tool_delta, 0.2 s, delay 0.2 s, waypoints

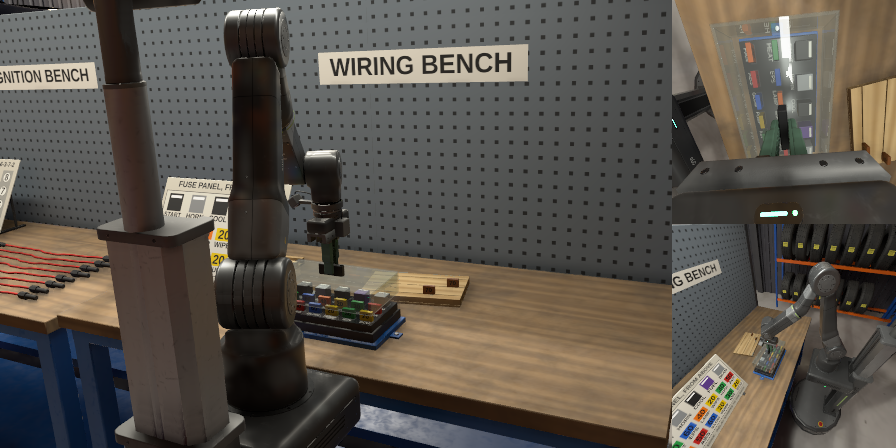R -41 515 1473, 0 100 1, 48 -1 88, 11. Base. Camera 659, -2 27 96, 100 6 0

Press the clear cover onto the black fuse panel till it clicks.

R502500513500500500489 B500500500
